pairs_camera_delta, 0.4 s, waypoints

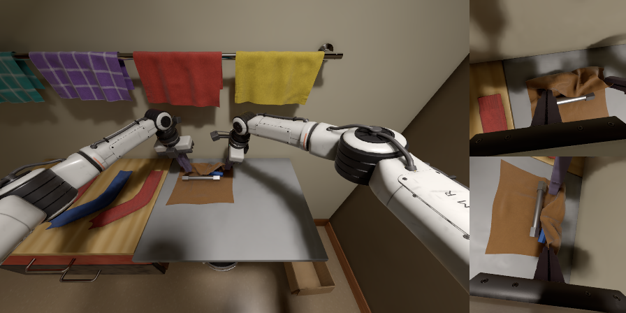R -31 41 683, -24 55 80, -1 -82 57, 2. L -202 52 681, 13 64 75, 99 -9 -10, 2. Base. Head 0 42. Camera 1300, 0 -74 -67

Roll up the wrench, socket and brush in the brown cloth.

R: position x=+14 y=-14 z=-13 rotation rx=+2.4 ry=-2.0 rz=+1.0 grip=-2 | L: position x=-5 y=-17 z=-11 rotation rx=+2.3 ry=+0.2 rz=-0.3 grip=-2 | base forward=+0 left=+0 turn_left=+0.0
